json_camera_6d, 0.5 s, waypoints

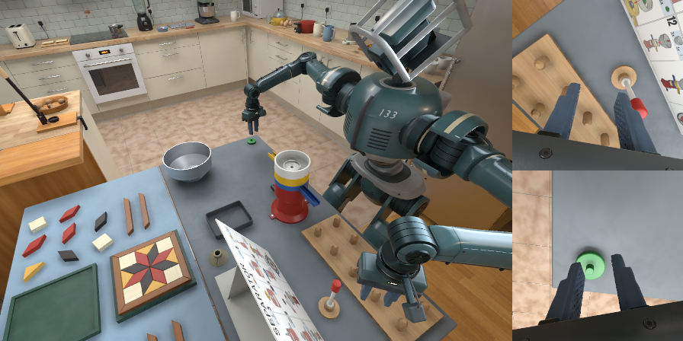R -13 -204 1313, 3 77 63, -66 50 -57, 30. L 261 275 557, 2 77 64, -96 -17 23, 38. Base. Camera 779, -4 -77 -64
{"right": {"position": [-0.013, -0.204, 1.313], "rotation": [0.754, 0.399, -0.522, -0.656, 0.495, -0.570], "gripper": 0.030}, "left": {"position": [0.261, 0.275, 0.557], "rotation": [-0.286, 0.617, -0.733, -0.958, -0.166, 0.234], "gripper": 0.038}, "base": [0.000, 0.000, 0.000]}

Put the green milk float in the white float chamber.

{"right": {"position": [-0.027, -0.214, 1.359], "rotation": [0.685, 0.445, -0.577, -0.728, 0.457, -0.512], "gripper": 0.030}, "left": {"position": [0.260, 0.275, 0.556], "rotation": [-0.284, 0.616, -0.735, -0.958, -0.164, 0.234], "gripper": 0.038}, "base": [0.000, 0.000, 0.000]}
